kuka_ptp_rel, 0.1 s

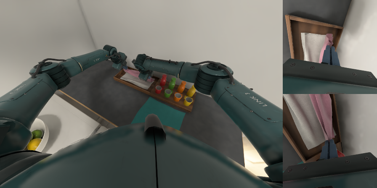R joints 79 -3 -97 56 52 -77 1, 617 4 83, 48 -22 -85, 77 -35 53, 2. L joints 74 26 -82 52 -103 50 -88, 703 190 84, 48 -22 -85, 78 -34 53, 2. Torso joints 503. Base. Head 6 52. Camera 104 7 529, 62 6 -78, 10 -99 0

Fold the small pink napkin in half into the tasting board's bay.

R: PTP_REL {A1 -0.57, A2 -0.04, A3 0.35, A4 -0.07, A5 0.65, A6 -0.03, A7 -0.31}
R: GRIP(3.1)
L: PTP_REL {A1 -0.16, A2 -0.01, A3 -0.25, A4 -0.10, A5 0.34, A6 1.12, A7 -0.13}
L: GRIP(3.0)
